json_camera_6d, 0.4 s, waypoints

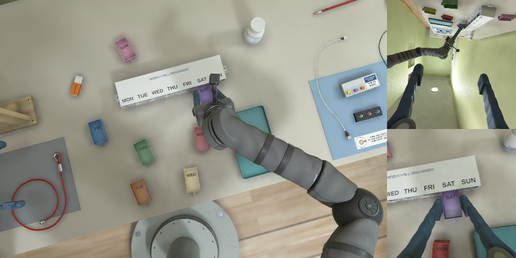R 38 -97 1034, -12 -39 91, 97 -26 2, 38. L -410 101 786, 93 -32 18, -33 -94 6, 124. Camera 1064, -1 -10 -99
{"right": {"position": [0.038, -0.097, 1.034], "rotation": [-0.231, -0.883, -0.408, 0.965, -0.261, 0.018], "gripper": 0.038}, "left": {"position": [-0.410, 0.101, 0.786], "rotation": [-0.151, 0.118, 0.981, -0.335, -0.940, 0.061], "gripper": 0.124}}

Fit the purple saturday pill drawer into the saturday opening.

{"right": {"position": [0.035, -0.107, 1.035], "rotation": [-0.232, -0.883, -0.408, 0.965, -0.262, 0.019], "gripper": 0.026}, "left": {"position": [-0.410, 0.101, 0.786], "rotation": [-0.151, 0.118, 0.982, -0.335, -0.940, 0.061], "gripper": 0.124}}
